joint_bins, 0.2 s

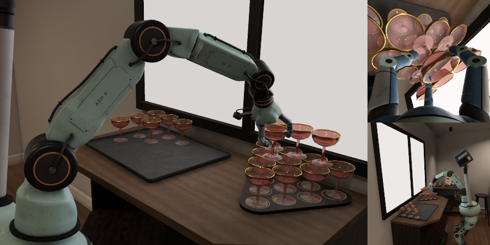R joints 22 28 77 27 43 -45, 640 -186 201, 50 8 -86, 85 13 50, 79, tips 0 -32 147, 48 28 148, -48 27 148. Torso joints 254. Base. Camera -383 -818 581, 67 69 -28, 72 -70 2

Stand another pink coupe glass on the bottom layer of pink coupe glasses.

128 128 128 128 128 128 116 128 128 128 132 130 128 123 130 128 128 128 128 128
